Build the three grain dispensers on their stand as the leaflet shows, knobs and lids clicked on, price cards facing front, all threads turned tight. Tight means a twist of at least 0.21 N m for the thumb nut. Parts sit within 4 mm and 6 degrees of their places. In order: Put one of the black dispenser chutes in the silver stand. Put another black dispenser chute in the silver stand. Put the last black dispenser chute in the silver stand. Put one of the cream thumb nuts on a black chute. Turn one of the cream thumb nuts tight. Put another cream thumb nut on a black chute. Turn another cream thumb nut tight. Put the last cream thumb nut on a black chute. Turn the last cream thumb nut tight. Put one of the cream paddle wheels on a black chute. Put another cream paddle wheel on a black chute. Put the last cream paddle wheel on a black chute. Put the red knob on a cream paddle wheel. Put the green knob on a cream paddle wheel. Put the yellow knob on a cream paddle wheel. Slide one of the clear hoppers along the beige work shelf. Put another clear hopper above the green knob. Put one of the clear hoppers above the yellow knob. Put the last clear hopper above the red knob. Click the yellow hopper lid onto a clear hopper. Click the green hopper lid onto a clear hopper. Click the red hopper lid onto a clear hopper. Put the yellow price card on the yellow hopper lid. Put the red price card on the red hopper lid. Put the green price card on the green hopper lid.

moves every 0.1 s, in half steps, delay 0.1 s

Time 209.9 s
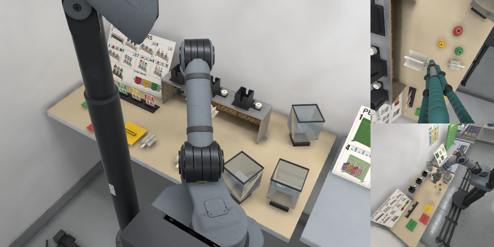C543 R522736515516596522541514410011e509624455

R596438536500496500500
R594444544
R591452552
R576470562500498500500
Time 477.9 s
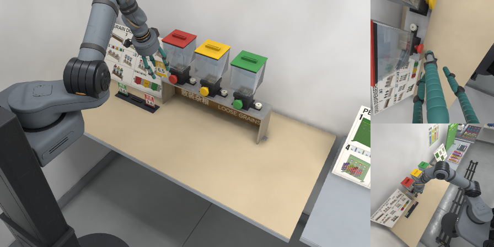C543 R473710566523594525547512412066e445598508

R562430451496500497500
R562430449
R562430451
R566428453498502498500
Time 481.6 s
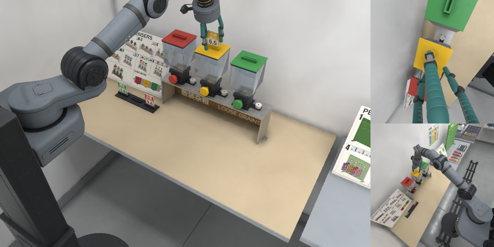C543 R528679569517595527547516413066e473608508

hold
R500500500
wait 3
R500500500500500500514
hold
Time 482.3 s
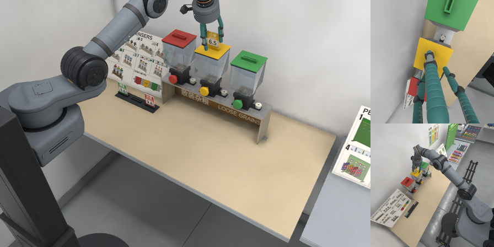C543 R527679569517595527547516413066e473608508

hold
hold
hold
hold
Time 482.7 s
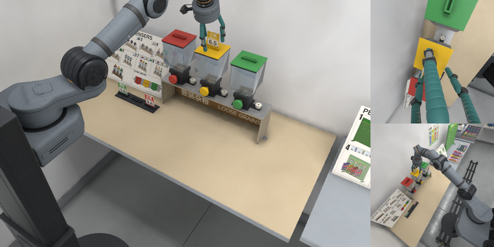C543 R527679569517595527547516413080e473608508

hold
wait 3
R493470491
R486442484
R479442481
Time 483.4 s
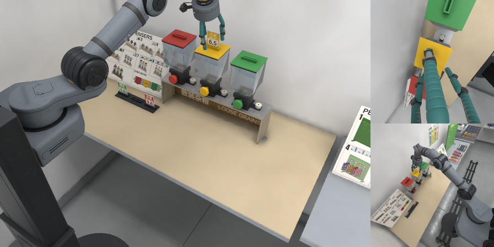C543 R527674568517595527547516413080e472607507

R468468481
R454508485
R439542489
R425564489e469472477
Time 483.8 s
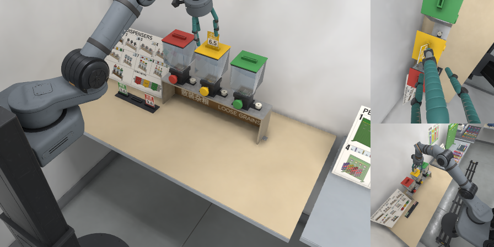C543 R518671564517595527547516413080e467596502

R415574489e468482483
R413578487498502500500
R413580489
R414582495
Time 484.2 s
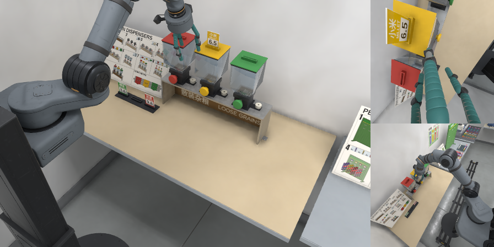C543 R500687562518595526546515413080e460591498

R417584498
R420584506
R423586515
R425588525500500500500
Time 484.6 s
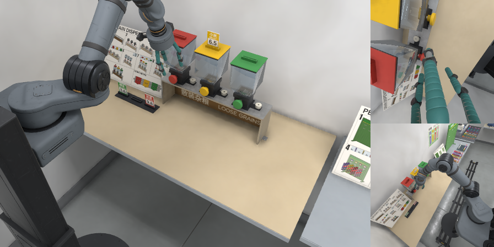C543 R482706563518595526546515413080e453594504

R432590534e469564548
R437590545
R445588546
R444590550
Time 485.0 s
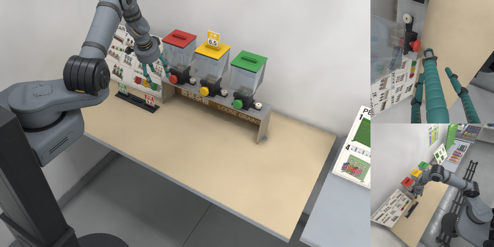C543 R467726571518595526546515413080e446607516

R446590553502502498500
R452594548
R462592539
R476582527
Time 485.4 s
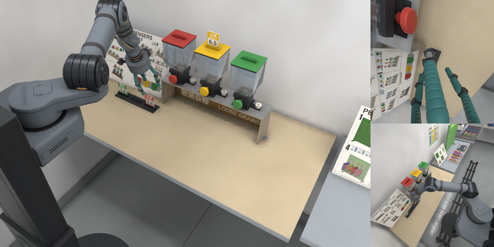C543 R455747582518595525545515412080e438628526

R487568518
R497538510
hold
hold
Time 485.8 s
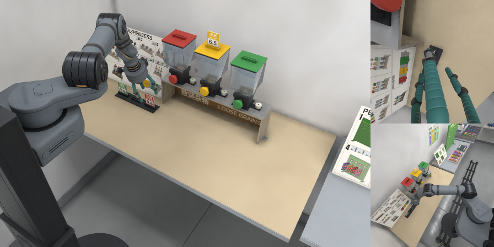C543 R452759585518595526545515412080e435642530

R502498500502500500500
R502500500
hold
hold
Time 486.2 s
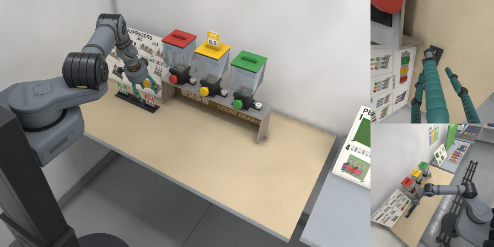C543 R453759585518595527545516412080e435642529

hold
R500522500502500500500
R500544502
R500550500
R500544502
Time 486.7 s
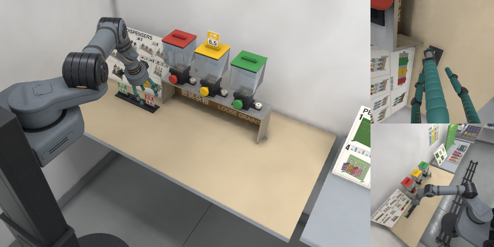C543 R453764585518595527545517412080e435647529

R498542500
R498538500
R500524500
hold
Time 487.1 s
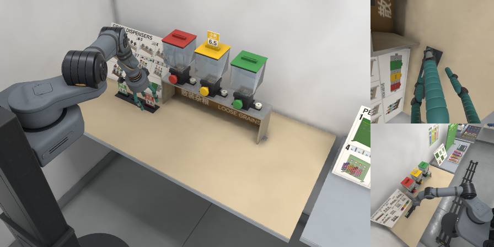C543 R452774585518595527545517412080e435657530

hold
R500500500502500500485
R500500500
hold
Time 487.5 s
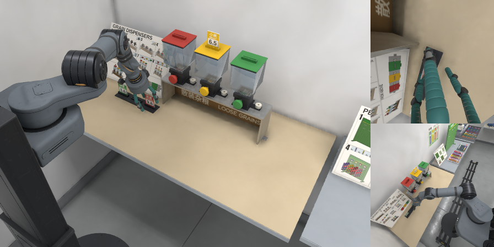C543 R452774585518594528545517412080e435657529

hold
hold
hold
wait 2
R500464500
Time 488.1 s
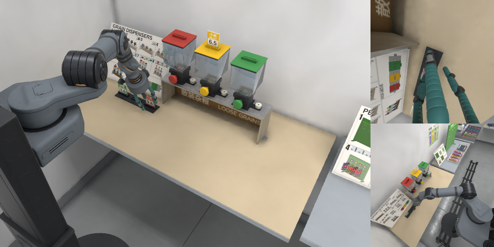C543 R452774585518594528545518413066e435657529

R500426500
R502402500498500498500
R500396498496500497500
R500394500496500497500
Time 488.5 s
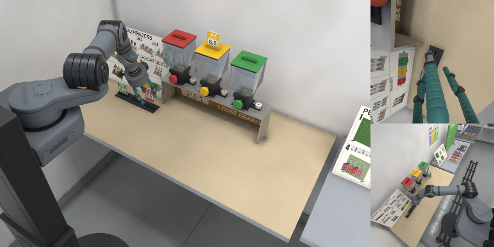C543 R453761585519594528545517413066e435645528

R500396500496500497500
R500396498496500497500
R500394498496500497500
R500396498496500497500
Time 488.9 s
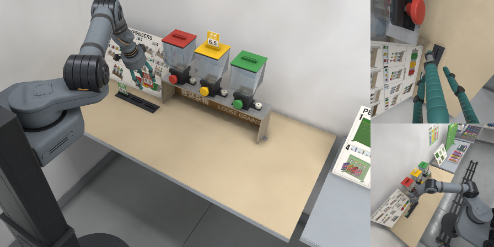C543 R453738585521594527546515412066e434625525

R500394500496500497500
R500396500494500497500
R498396500
R500394500496500497500
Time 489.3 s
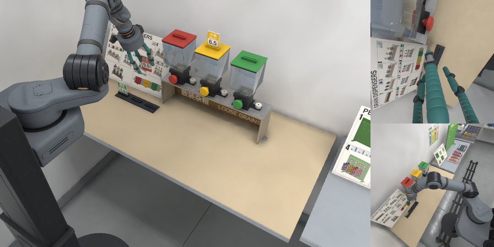C543 R453715585522594526547513412066e433607521

R502394500497500495500
R508396501
R516400504496500497500
R535408507496500497500
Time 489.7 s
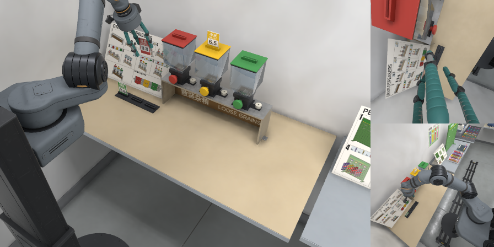C543 R454689585525594524547510412066e432592515

R555422512496500497500
R576444517496500497500
R592466522499500496500
R599484525499500496500
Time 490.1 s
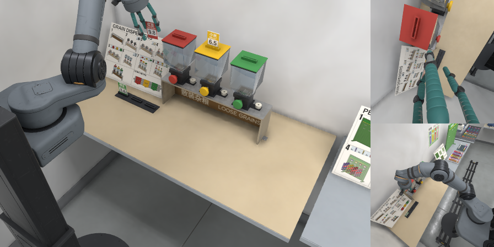C543 R465675587526594522547508412066e435590515

R598494523499500496500
R588498521
R572500517501500496500
R541500510
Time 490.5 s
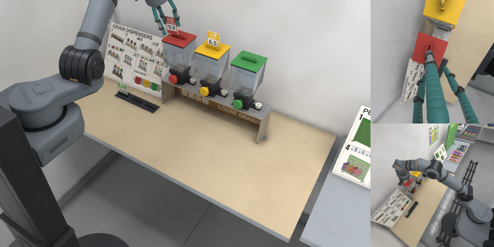C543 R486673592527594521547506412066e444598522

hold
hold
hold
hold
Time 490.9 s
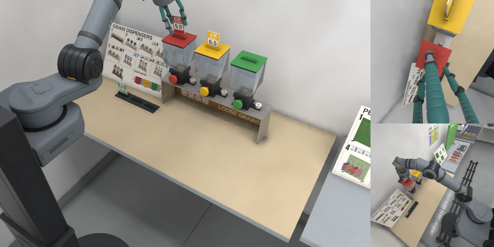C543 R491673593529594521548505412066e446600523

hold
hold
hold
R500504500498500500500
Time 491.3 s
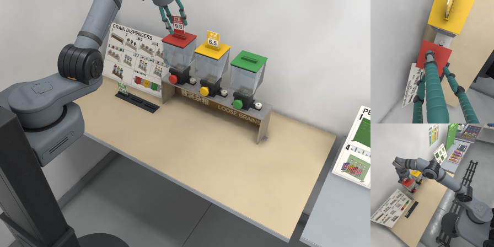C543 R491673593529593521548505412066e446600523

R500510502
R499516504
R500518502500498502500
R498512500503498507500
